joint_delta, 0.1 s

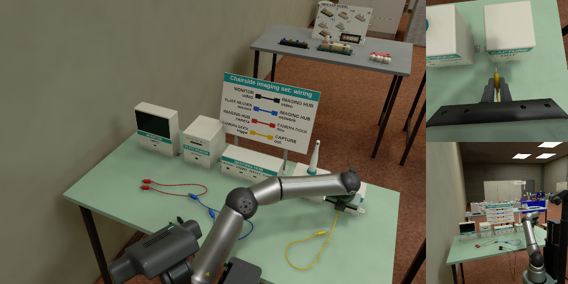R joints 96 45 -54 65 56 71 -58, -295 -608 84, 1 -42 -91, -100 -1 0, 11. Torso joints 281. Base. Camera -278 434 1071, 36 -72 -59, -90 -44 0

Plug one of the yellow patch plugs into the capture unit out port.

R525535497476531502484495 B500500500
